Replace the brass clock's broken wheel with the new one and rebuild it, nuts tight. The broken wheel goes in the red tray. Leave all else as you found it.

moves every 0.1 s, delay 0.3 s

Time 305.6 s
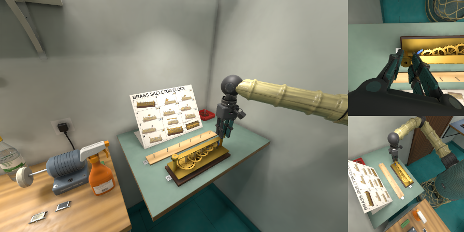C527 R560591390500600500403500474023e657547320

hold
R500502498
R500499500500500500500
hold
hold
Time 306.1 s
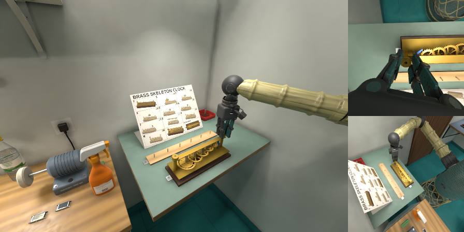C527 R560591390500600500403500475023e657547319

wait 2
R501500500500522500500
R500500500500543500500
R501500500500551500500
R501500500500552500500e500498499
R501500500500553500500
R501500500500552500500
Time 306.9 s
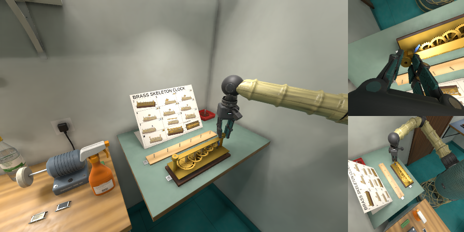C527 R560591390500600500401500515023e657546319

R501500500500552499500
R501500500500552499500e499497499
R501500500500552499500
R501500500500552499500
R501500500500552499500e500496499
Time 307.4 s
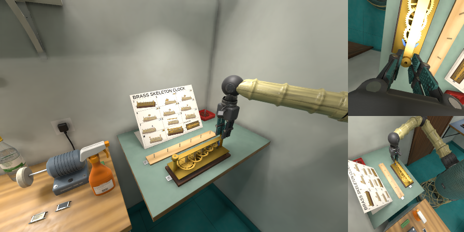C527 R560592390499600500457499590023e657543318

R501500500500553500500
R501500499499552500500
R501500499499552499500
R501500499499552499500e498494499
R501500499500553500500
